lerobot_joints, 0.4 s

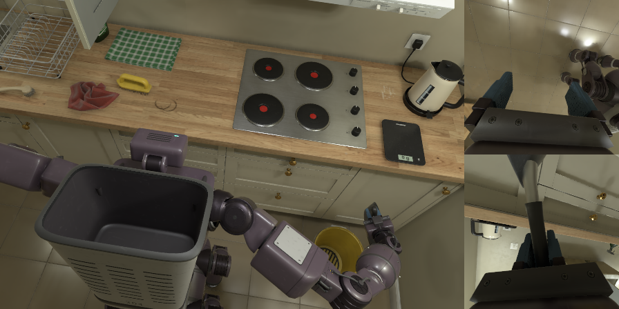R joints -45 67 28 81 2 41 43, 319 -770 887, 92 11 -38, -27 88 -39, 22. L joints 5 104 -56 120 55 -27 48, 276 529 725, -1 1 -100, 0 -100 -1, 94. Torso joints 179. Camera -258 -222 2134, 51 3 -86, 14 -99 6
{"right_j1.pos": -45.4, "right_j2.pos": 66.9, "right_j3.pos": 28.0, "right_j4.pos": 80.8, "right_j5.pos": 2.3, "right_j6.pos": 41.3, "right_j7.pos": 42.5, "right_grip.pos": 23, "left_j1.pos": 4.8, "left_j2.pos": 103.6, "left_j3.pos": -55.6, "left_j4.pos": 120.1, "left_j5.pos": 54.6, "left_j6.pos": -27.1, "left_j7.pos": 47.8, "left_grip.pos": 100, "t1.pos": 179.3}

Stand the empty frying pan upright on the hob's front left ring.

{"right_j1.pos": -52.4, "right_j2.pos": 59.5, "right_j3.pos": 39.6, "right_j4.pos": 94.4, "right_j5.pos": -5.3, "right_j6.pos": 34.1, "right_j7.pos": 27.1, "right_grip.pos": 0, "left_j1.pos": 4.9, "left_j2.pos": 103.5, "left_j3.pos": -55.7, "left_j4.pos": 120.0, "left_j5.pos": 54.8, "left_j6.pos": -27.0, "left_j7.pos": 47.6, "left_grip.pos": 100, "t1.pos": 179.6}
